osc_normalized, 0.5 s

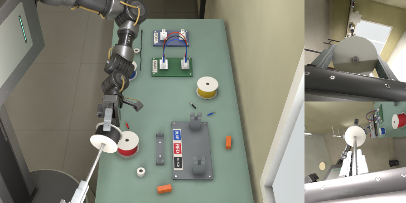R 440 -243 279, 0 100 7, 0 7 -100, 10. L 446 -62 291, 26 -96 -7, 0 -7 100, 86. Base. Camera 822 -816 1358, -20 64 -74, 95 30 0

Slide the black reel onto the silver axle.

[0.000, 0.000, 0.000, 0.000, 0.000, 0.000, 0.99, 0.000, -0.045, -0.001, 0.000, 0.000, 0.000, -0.39, 0.000, 0.000, 0.000]
